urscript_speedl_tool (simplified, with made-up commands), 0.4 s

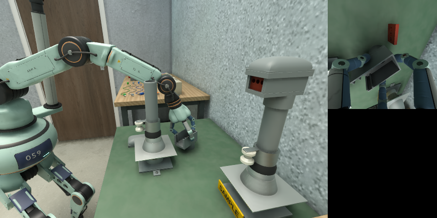R 101 353 608, 37 93 -1, 89 -36 -27, 60, tips 0 -39 146, 32 18 145, -33 19 145. Base. Camera 418, -1 35 94, 100 2 0

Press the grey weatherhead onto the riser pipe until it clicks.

speedl(in_tool([0.002, 0.010, -0.025, 0.00, 0.00, 0.00]), a=5)
rq_move(174)
set_thumb([0.000, 0.000, 0.000])
set_index([0.000, 0.002, 0.004])
set_middle([0.000, 0.000, 0.000])
set_base([0.000, 0.000, 0.000])
